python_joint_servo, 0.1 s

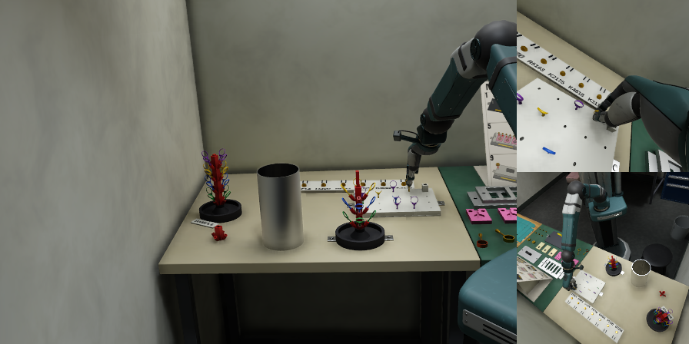R joints 28 48 85 11 21, 672 -302 47, 13 18 -98, 70 -71 -4, 0, tips 15 40 125, 17 53 126, 6 44 74. Torso joints 577. Base. Camera -373 868 653, 79 -51 -34, -57 -82 -8
arm.servo_j([0.497, 0.829, 1.479, 0.191, 0.368])
arm.gripper.move(0.000)
arm.move_thumb(0.015, 0.040, 0.125)
arm.move_index(0.017, 0.053, 0.126)
arm.move_middle(0.006, 0.044, 0.074)
torso.move(0.577)
base.move(0.000, 0.000, 0.000)

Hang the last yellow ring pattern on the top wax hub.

arm.servo_j([0.497, 0.787, 1.478, 0.234, 0.368])
arm.move_thumb(0.015, 0.044, 0.123)
arm.move_index(0.017, 0.046, 0.124)
arm.move_middle(0.006, 0.044, 0.071)
